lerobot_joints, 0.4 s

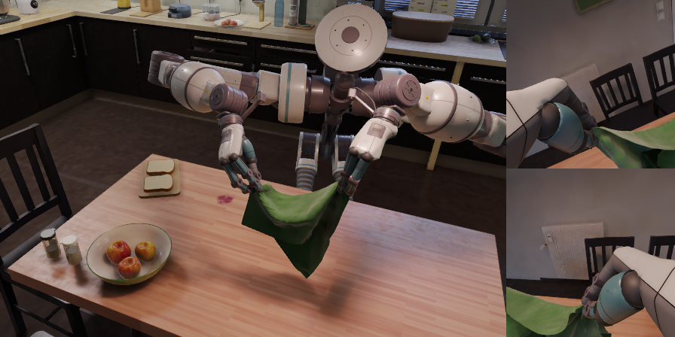R joints -13 113 62 114 77 -48 89, 787 -266 344, 27 55 -79, 92 -38 6, 0, tips 21 49 154, 30 63 155, 7 60 154. L joints 134 30 -70 95 67 -74 54, 840 -43 398, 15 -24 -96, -94 25 -21, 0, tips 21 -52 154, 31 -65 155, 10 -63 155. Torso joints 287. Camera 1661 -188 937, -85 -8 -53, -11 99 2
{"right_j1.pos": -12.8, "right_j2.pos": 113.0, "right_j3.pos": 61.5, "right_j4.pos": 114.0, "right_j5.pos": 77.0, "right_j6.pos": -47.7, "right_j7.pos": 89.2, "right_grip.pos": 0, "right_thumb_x.pos": 20.6, "right_thumb_y.pos": 48.6, "right_thumb_z.pos": 153.6, "right_index_x.pos": 30.0, "right_index_y.pos": 62.5, "right_index_z.pos": 154.9, "right_middle_x.pos": 6.7, "right_middle_y.pos": 60.1, "right_middle_z.pos": 153.5, "left_j1.pos": 133.8, "left_j2.pos": 30.1, "left_j3.pos": -70.1, "left_j4.pos": 95.5, "left_j5.pos": 67.4, "left_j6.pos": -73.8, "left_j7.pos": 54.2, "left_grip.pos": 0, "left_thumb_x.pos": 21.0, "left_thumb_y.pos": -51.8, "left_thumb_z.pos": 153.7, "left_index_x.pos": 30.7, "left_index_y.pos": -64.5, "left_index_z.pos": 154.8, "left_middle_x.pos": 10.1, "left_middle_y.pos": -63.5, "left_middle_z.pos": 155.1, "t1.pos": 286.5}

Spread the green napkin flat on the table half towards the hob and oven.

{"right_j1.pos": -22.5, "right_j2.pos": 112.0, "right_j3.pos": 60.3, "right_j4.pos": 115.5, "right_j5.pos": 68.2, "right_j6.pos": -30.5, "right_j7.pos": 98.4, "right_grip.pos": 0, "right_thumb_x.pos": 26.8, "right_thumb_y.pos": 89.7, "right_thumb_z.pos": 133.1, "right_index_x.pos": 28.1, "right_index_y.pos": 34.5, "right_index_z.pos": 140.7, "right_middle_x.pos": 7.1, "right_middle_y.pos": 48.7, "right_middle_z.pos": 147.0, "left_j1.pos": 136.6, "left_j2.pos": 29.3, "left_j3.pos": -71.7, "left_j4.pos": 95.9, "left_j5.pos": 63.1, "left_j6.pos": -75.9, "left_j7.pos": 53.3, "left_grip.pos": 0, "left_thumb_x.pos": 26.5, "left_thumb_y.pos": -92.8, "left_thumb_z.pos": 133.0, "left_index_x.pos": 28.1, "left_index_y.pos": -38.8, "left_index_z.pos": 141.3, "left_middle_x.pos": 6.9, "left_middle_y.pos": -47.5, "left_middle_z.pos": 146.5, "t1.pos": 286.9}
